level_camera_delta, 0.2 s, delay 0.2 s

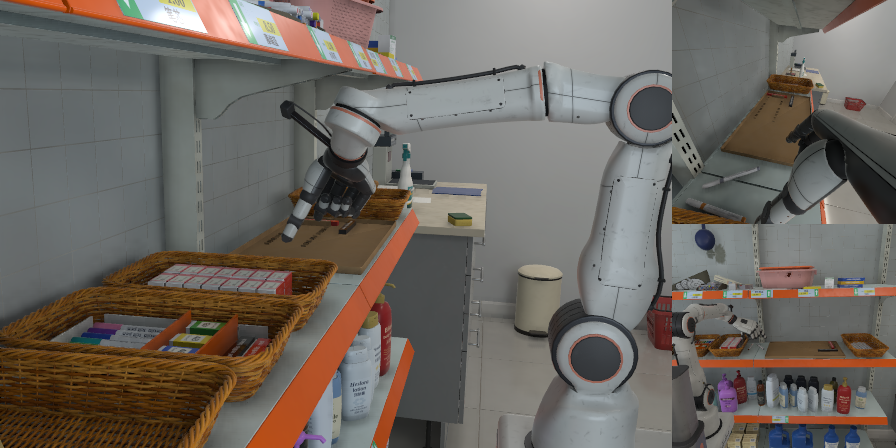R -53 238 1235, -44 87 22, 33 -7 94, 96, tips 21 -16 175, 21 142 178, 9 62 105, -14 57 94, -30 55 84. Base. Camera 357, 0 19 98, 100 -1 0

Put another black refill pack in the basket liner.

R502501513501501500501t500500500i500507498m500500500r500500500l500500500 B500500500
